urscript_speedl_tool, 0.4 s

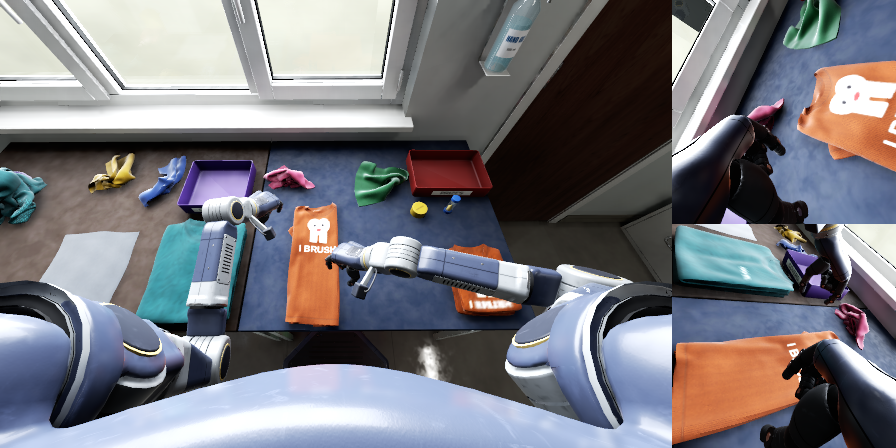R 11 653 211, -14 98 -15, -76 0 65, 38, tips 15 10 124, 15 83 125, 6 44 74, -10 40 66, -21 40 59. L -208 663 401, -15 98 10, -54 1 -84, 38, tips 15 -10 125, 15 -84 126, 7 -43 74, -10 -41 66, -21 -39 59. Base. Head 0 60. Camera 776, 0 87 50, 100 0 0

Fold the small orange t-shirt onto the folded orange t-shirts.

speedl(in_tool([-0.044, 0.037, 0.002, -0.14, 0.10, 0.43]), a=5) # right
rq_move(147) # right
set_thumb([0.000, 0.000, 0.000]) # right
set_index([0.000, 0.000, 0.000]) # right
set_middle([0.000, 0.000, 0.000]) # right
set_ring([0.000, 0.000, 0.000]) # right
set_little([0.000, 0.000, 0.000]) # right
speedl(in_tool([0.046, 0.034, -0.001, 0.02, 0.30, -0.31]), a=5) # left
rq_move(147) # left
set_thumb([0.000, 0.000, 0.000]) # left
set_index([0.000, 0.000, 0.000]) # left
set_middle([0.000, 0.000, 0.000]) # left
set_ring([0.000, 0.000, 0.000]) # left
set_little([0.000, 0.000, 0.000]) # left
set_base([0.000, 0.000, 0.000])
set_head([0.00, 0.00])
